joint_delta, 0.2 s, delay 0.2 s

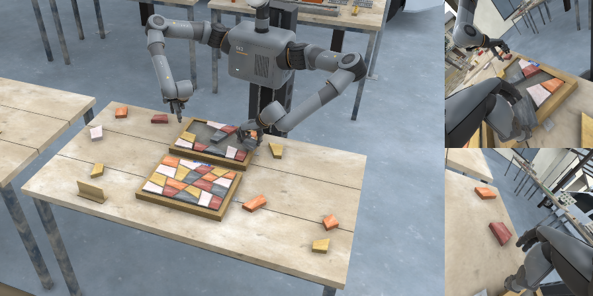R joints 97 68 -110 106 -79 98 0, 409 -245 42, 0 1 -100, -63 -78 -1, 66, tips 17 6 124, 27 88 125, 6 88 125, -13 40 66. L joints 94 87 -116 115 -41 41 101, 426 152 55, -1 1 -100, -1 100 1, 56, tips 16 -10 124, 27 -83 125, 6 -83 125, -13 -42 57. Torso joints 609. Base. Camera 1748 786 1190, -67 -39 -63, -50 86 0

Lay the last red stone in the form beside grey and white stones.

R462613479457504491493501t500499500i500500500m500500500r500501499 L541470467541432387688485t501485499i499508500m500507499r500499500 B500500500
